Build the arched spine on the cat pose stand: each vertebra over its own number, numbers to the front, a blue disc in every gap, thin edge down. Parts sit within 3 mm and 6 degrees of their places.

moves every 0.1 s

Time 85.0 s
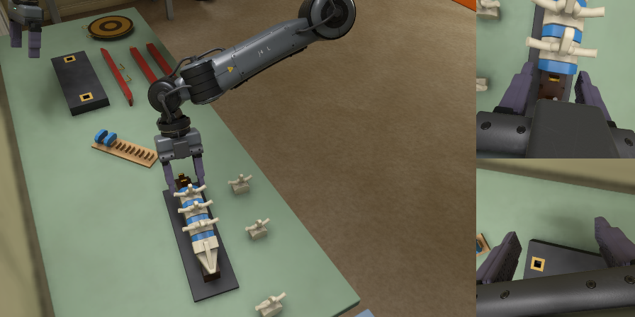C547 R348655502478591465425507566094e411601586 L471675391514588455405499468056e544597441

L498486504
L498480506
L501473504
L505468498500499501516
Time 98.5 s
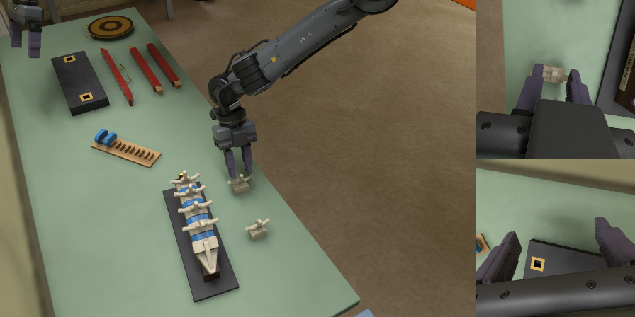C547 R348655502478591465425507566094e411601586 L502688413515591461406500465031e563581435

L500508500
L500505500
L500503500
L500501500
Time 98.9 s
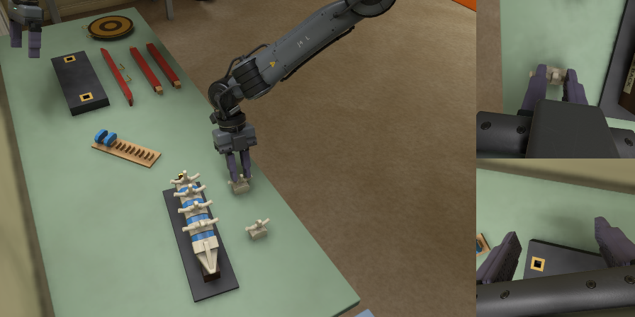C547 R348655502478591465425507566094e411601586 L501690413515591461406500465024e562582435

hold
L500499500500500500476
L500500500
hold
hold
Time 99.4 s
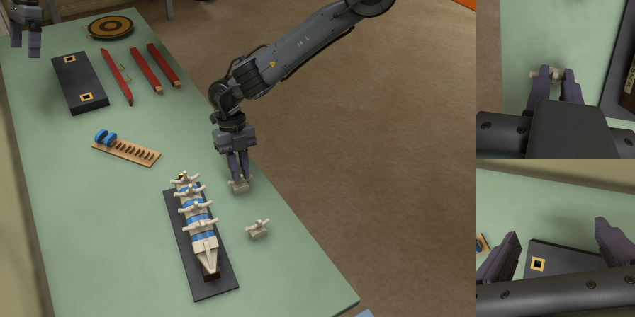C547 R348655502478591465425507566094e411601586 L501690413515591461406500465010e562582435

hold
hold
hold
hold
L500496500
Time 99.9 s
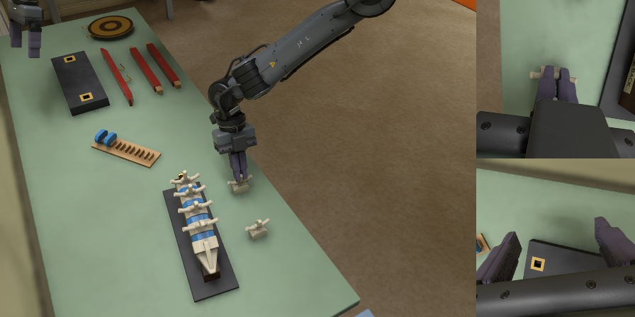C547 R348655502478591465425507566094e411601586 L501690413515591461406500465007e562582435

L500491500
L499484500499500500500
L495477500498501500500e505492496
L487470498496501499500e501494495
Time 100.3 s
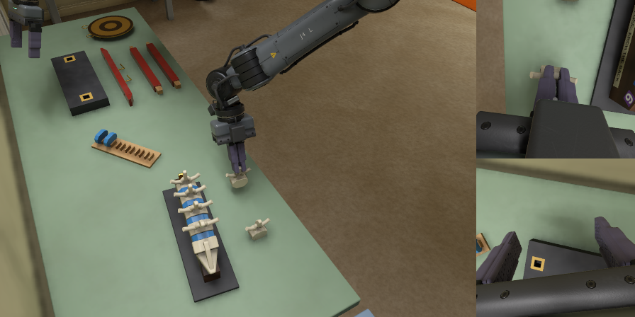C547 R348655502478591465425507566094e411601586 L500682413514590459406500466007e564579435

L478465496493501499500
L468464496492501498500
L462466495491501497500
L458469493490500497500
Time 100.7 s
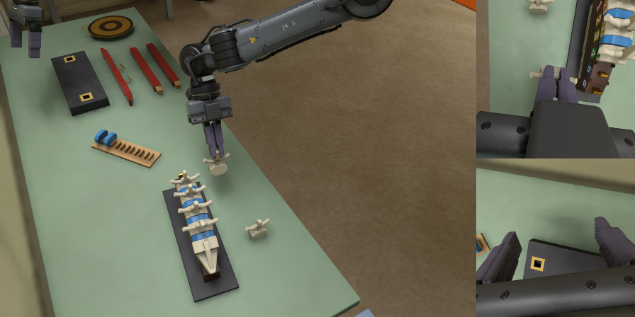C547 R348655502478591465425507566094e412601586 L485666411517584448405498467007e559582433

L458474492489500496500
L460481492491500496500
L466488492493500496500
L477498492496500498500
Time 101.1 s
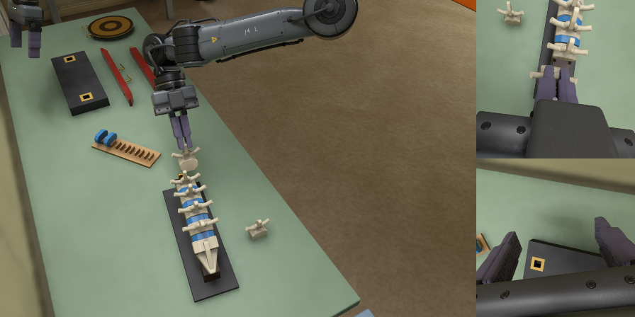C547 R348655502478591465425507566094e412601586 L469659407521575438405500467007e543589428

L486507491498500499500
L495509493
L499507496
hold
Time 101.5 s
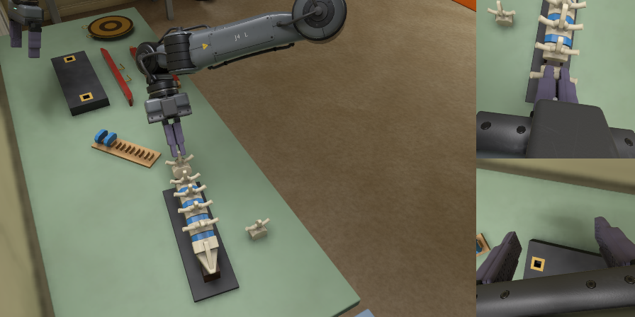C547 R348655502478591465425507566094e412601586 L467662404522574437406500467007e538590426

hold
hold
L500501500
L500503499
L500503499
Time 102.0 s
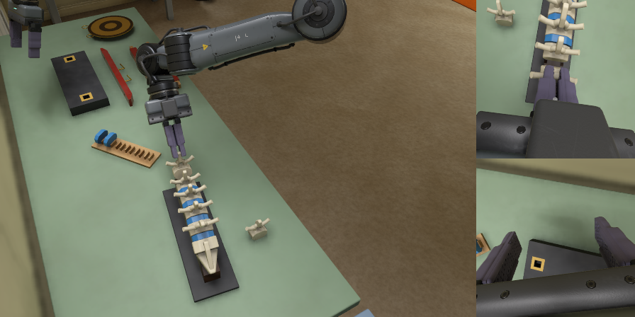C547 R348655502478591465425507566094e412601586 L467663404522574437405500467007e538590426

L500503499
L501503499
L501504498
L501505498
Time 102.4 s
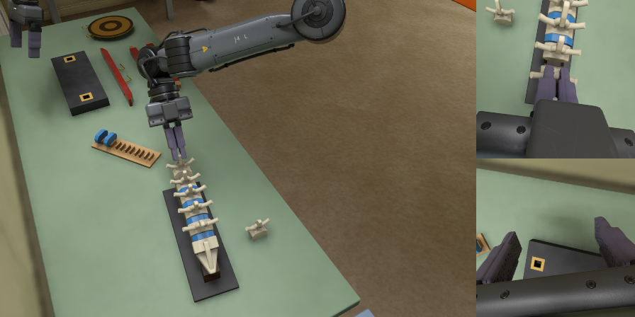C547 R348655502478591465425507566094e411601586 L467664404522574437406500467007e537590426

L500505499
L500505499
L500505498
L501506499
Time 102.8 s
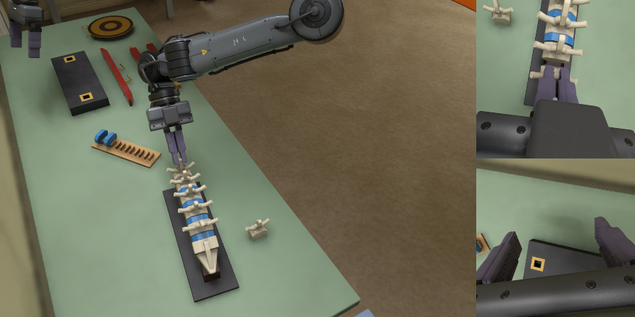C547 R348655502478591465425507566094e412601586 L467667403522574437406500467007e537590425

L500506499
L500504499
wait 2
L500500500
hold
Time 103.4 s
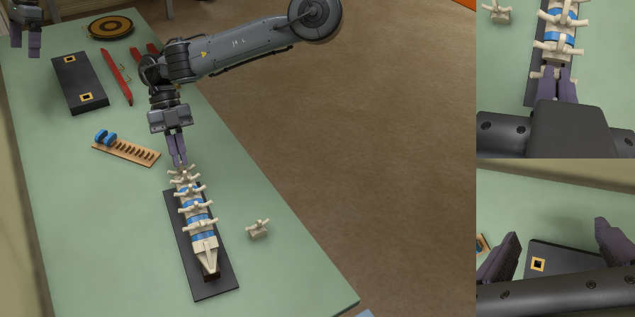C547 R348655502478591465425507566094e412601586 L467668403522574437405500467007e536589425

R500499500
hold
L500500500500500500517
hold
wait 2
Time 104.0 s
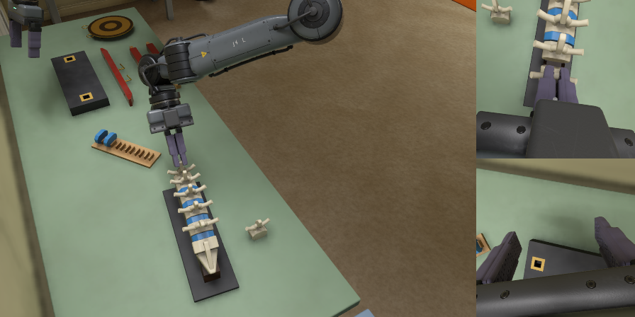C547 R348655502478591465425507566094e411601586 L467668403522574437405500467007e536590425

hold
hold
L500499501
L499495502
